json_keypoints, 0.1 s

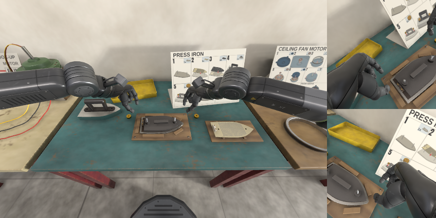R 519 -106 117, -7 31 -95, 98 21 0, 17, tips 15 25 124, 15 70 125, 6 43 74, -10 40 65, -22 39 59. L 505 129 133, -7 -26 -96, -98 21 1, 20, tips 15 -23 124, 16 -71 125, 6 -43 74, -9 -40 66, -21 -39 60. Base. Head 0 37. Camera 164 0 480, 68 0 -73, 0 -100 0
{"right": {"points": [527.1, -143.3, 230.7, 500.8, -110.1, 116.9, 537.1, -102.4, 116.8], "thumb": [14.9, 24.6, 124.2], "index": [15.4, 69.9, 125.2], "middle": [6.2, 43.4, 73.6], "ring": [-9.9, 40.3, 65.2], "little": [-21.6, 38.8, 59.2]}, "left": {"points": [513.6, 160.0, 249.0, 486.1, 133.2, 133.6, 524.9, 124.7, 133.1], "thumb": [15.3, -22.7, 124.3], "index": [15.6, -71.4, 125.4], "middle": [5.9, -43.4, 73.8], "ring": [-9.5, -40.1, 66.1], "little": [-20.8, -38.7, 59.7]}, "base": [0.0, 0.0, 0.000], "head": [0.000, 0.649]}

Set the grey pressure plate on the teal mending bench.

{"right": {"points": [513.0, -96.2, 228.8, 481.7, -64.3, 115.6, 520.0, -52.0, 115.6], "thumb": [14.5, 22.3, 124.8], "index": [14.9, 71.7, 125.7], "middle": [6.0, 43.5, 74.0], "ring": [-10.1, 39.9, 65.2], "little": [-21.5, 38.5, 59.8]}, "left": {"points": [503.1, 121.0, 236.7, 473.7, 88.0, 123.4, 511.9, 77.9, 123.3], "thumb": [15.4, -22.5, 124.3], "index": [15.5, -71.5, 125.4], "middle": [6.6, -43.5, 74.2], "ring": [-9.9, -40.1, 66.2], "little": [-21.2, -38.6, 59.8]}}
